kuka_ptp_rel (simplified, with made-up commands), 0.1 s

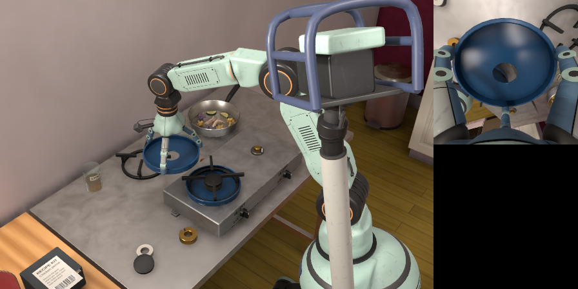R joints -1 13 89 0 67 74, 483 5 186, 0 0 -100, 29 -96 0, 142, tips 0 -91 141, 77 45 142, -80 45 141. Torso joints 163. Base. Camera -163 1000 1137, 35 -71 -62, -90 -44 -1

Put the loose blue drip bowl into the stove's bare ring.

PTP_REL {A1 2.55, A2 -1.68, A3 2.52, A4 0.54, A5 -0.82, A6 -2.73}
